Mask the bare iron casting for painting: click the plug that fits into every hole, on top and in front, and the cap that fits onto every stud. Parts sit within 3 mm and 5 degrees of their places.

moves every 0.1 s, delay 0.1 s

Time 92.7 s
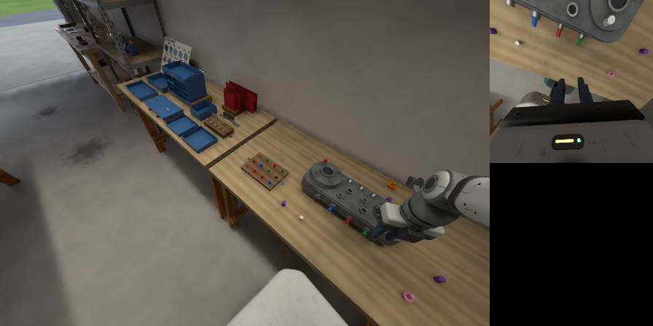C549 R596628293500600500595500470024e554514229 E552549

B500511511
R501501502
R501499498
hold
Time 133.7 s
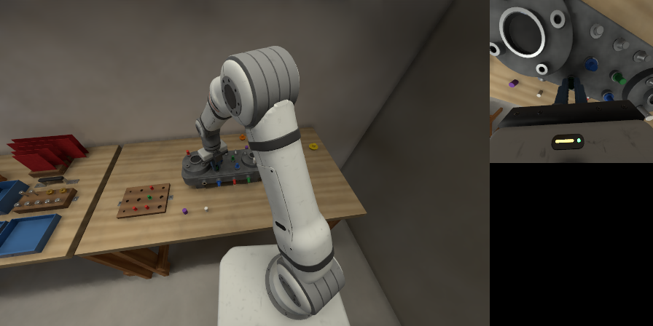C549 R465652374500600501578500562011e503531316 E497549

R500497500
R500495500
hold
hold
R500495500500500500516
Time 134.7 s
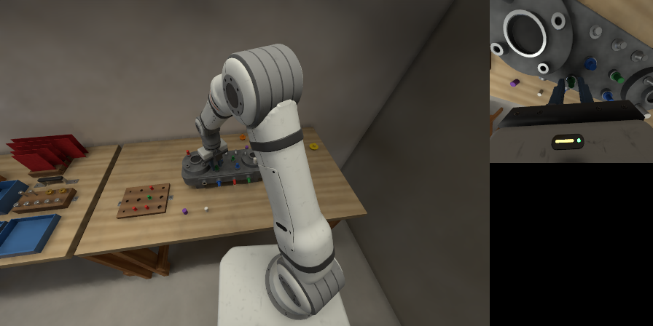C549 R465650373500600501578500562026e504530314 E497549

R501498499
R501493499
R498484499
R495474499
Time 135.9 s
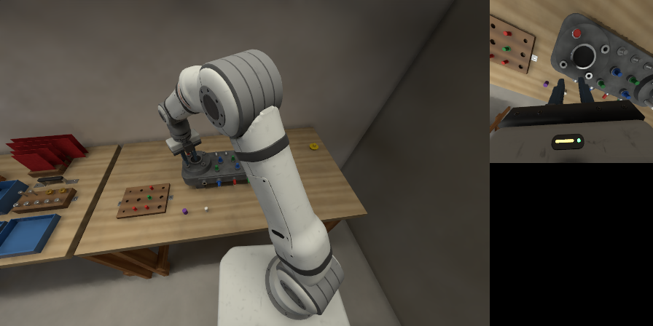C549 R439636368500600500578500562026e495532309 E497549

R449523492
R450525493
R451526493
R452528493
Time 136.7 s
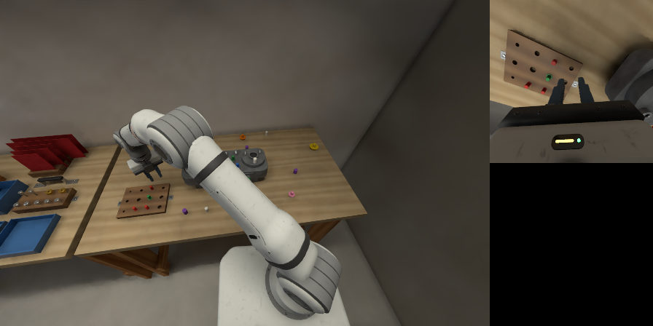C549 R397658361500600500578500562026e466558314 E497549

R479533497
R489528499
R496520500
R499513500
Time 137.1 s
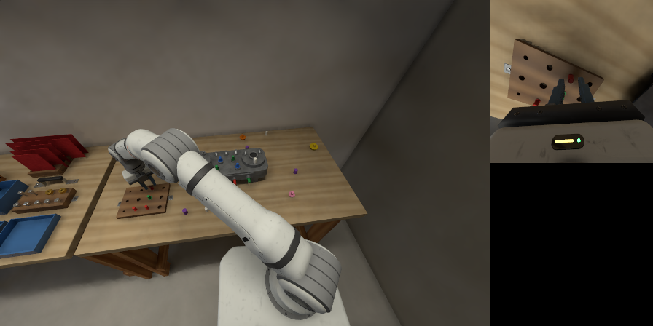C549 R387671360500600500578500562026e458571316 E497549

R500507500
hold
hold
hold
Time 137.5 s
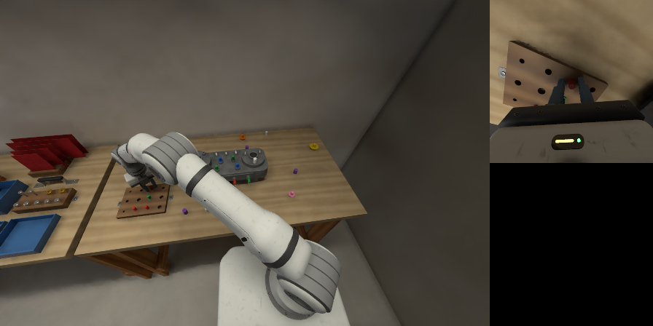C549 R387675360500600500578500562026e457573316 E497549

hold
R500500500500500500474
hold
hold
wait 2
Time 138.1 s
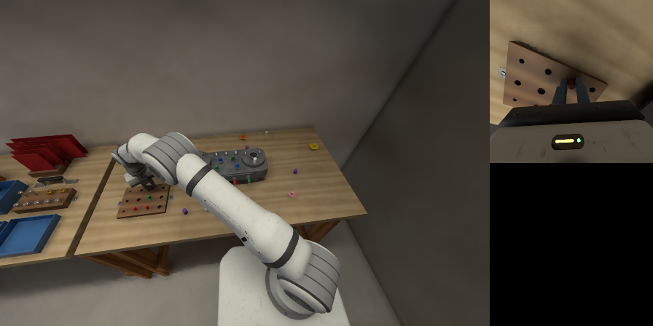C549 R387675360500600500578500562013e457573316 E497549

hold
R500499500
R501495500
R501488500
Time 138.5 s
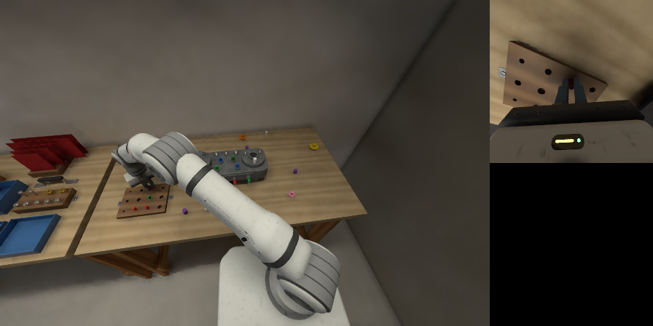C549 R387675360500600500578500562010e457573316 E497549

R503477501
R505466502
R512457505
R519454509
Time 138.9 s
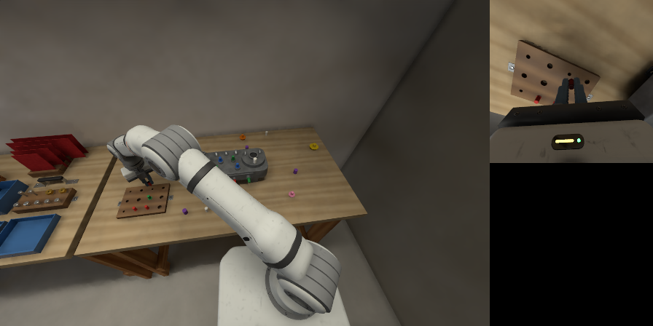C549 R389664361499600500578500562010e459568315 E497549

R527456513
R533460516
R539465519
R543469521
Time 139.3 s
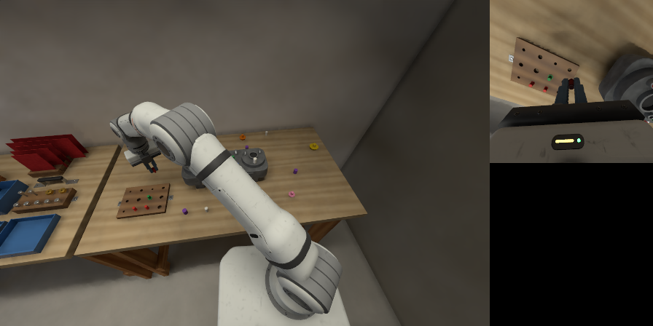C549 R401646367499600500578500562010e469554315 E497549

R545474522
R546478522
R547482523
R549485523500500499500
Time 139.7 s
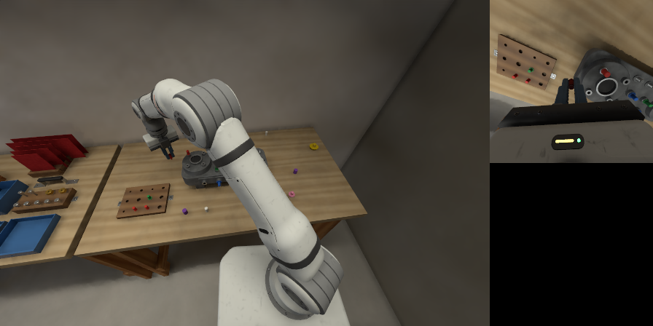C549 R420635377499600500578500562010e482544316 E497549

R550489524
R548494523
R542503520
R534510516
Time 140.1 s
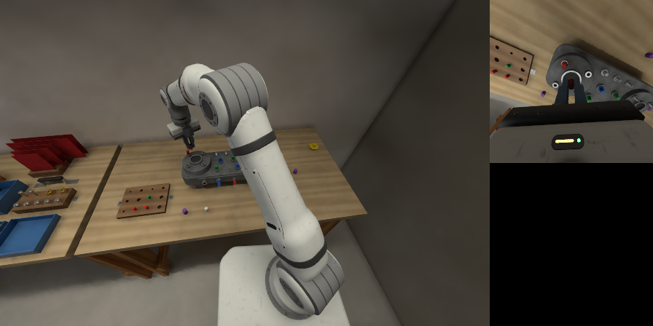C549 R440632387500600500578500563010e493538318 E497549

R521512511
R510510505
R503506501
hold
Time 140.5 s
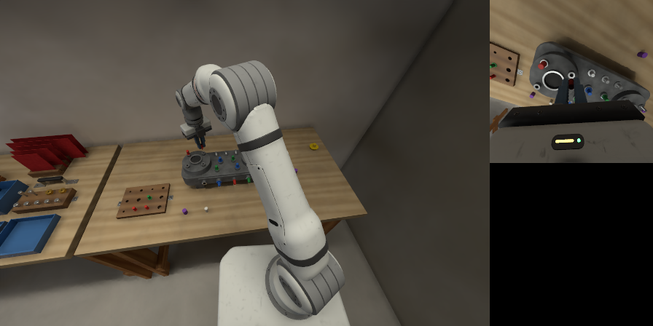C549 R448636391500600500578500563010e497538321 E497549

hold
R500503500
R500507500
R500510500
R500510500
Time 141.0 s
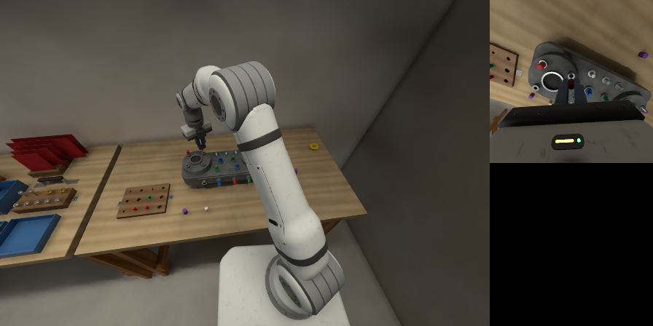C549 R448638391500600500578500562010e496539322 E497549

R500510500
R500509500
R500510500
R500511500
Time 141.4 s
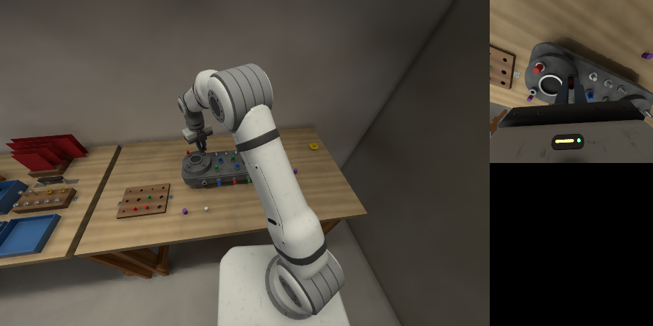C549 R448642391500600500578500562010e496540323 E497549

R500512499
R500515499
R500516499
R500514500
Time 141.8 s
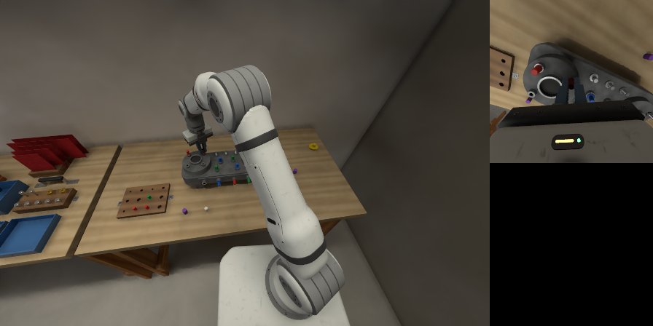C549 R448644392500600501578499562010e495541324 E497549

R500506500
R500499500
R500497500
hold
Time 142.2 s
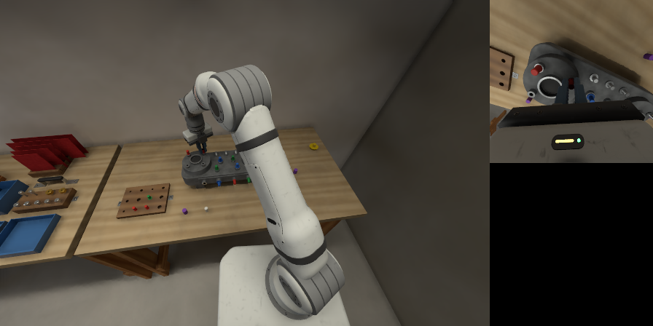C549 R448644391500600501578500563010e495540323 E497549

hold
R500497500500500500515
hold
hold
hold
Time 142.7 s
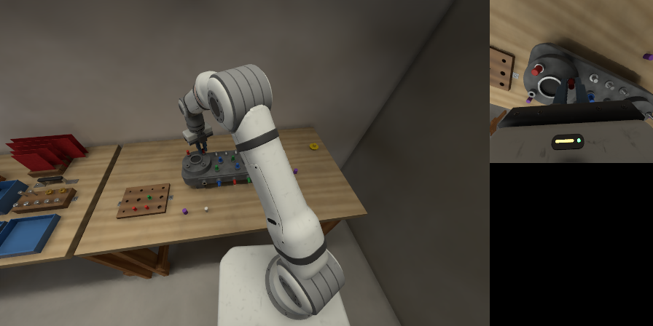C549 R448643391500600501578500562019e495540323 E497549

hold
hold
R500497499
R500493499
